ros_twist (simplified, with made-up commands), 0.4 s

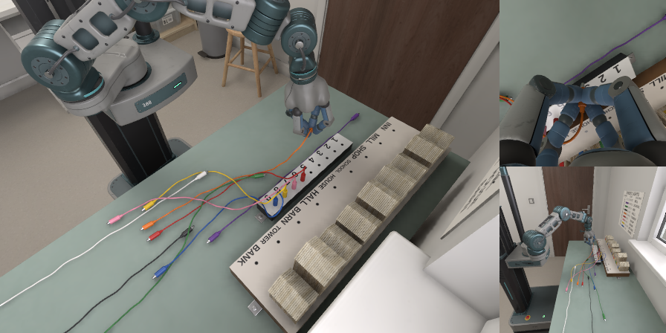R 573 217 846, 17 11 -98, 97 13 18, 7, tips 0 -10 152, 8 0 152, 0 16 155, -16 0 156. Camera 841 -270 1404, -43 41 -80, 74 68 -5

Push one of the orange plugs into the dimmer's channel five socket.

twist: {linear: {x: 0.000, y: -0.057, z: 0.005}, angular: {x: -0.40, y: -0.32, z: 0.49}}
gripper: {position: 0.000}
thumb: {thumb_x: 0.000, thumb_y: 0.000, thumb_z: 0.000}
index: {index_x: 0.000, index_y: 0.000, index_z: 0.000}
middle: {middle_x: 0.000, middle_y: 0.000, middle_z: 0.000}
ring: {ring_x: 0.000, ring_y: 0.000, ring_z: 0.000}
